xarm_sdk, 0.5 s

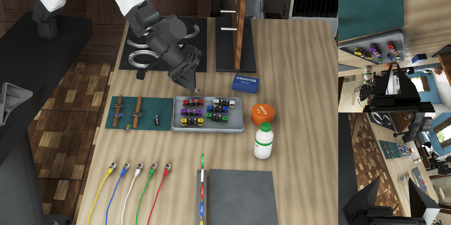R 218 -192 195, 67 53 -52, 72 -32 61, 75. L 581 122 69, 73 8 -68, -7 100 4, 13. Camera 835 -1192 1004, -19 77 -61, 97 24 0
right.set_servo_cartesian([217.8, -191.5, 194.9, 130.6, -36.8, 100.8])
right.set_gripper_position(850)
left.set_servo_cartesian([580.7, 122.1, 69.3, 176.3, 47.0, -178.6])
left.set_gripper_position(147)

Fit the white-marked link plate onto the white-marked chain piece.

right.set_servo_cartesian([217.8, -191.4, 194.8, 130.7, -36.8, 100.8])
left.set_servo_cartesian([657.8, 139.5, 59.5, 171.9, 47.3, -182.5])
left.set_gripper_position(123)
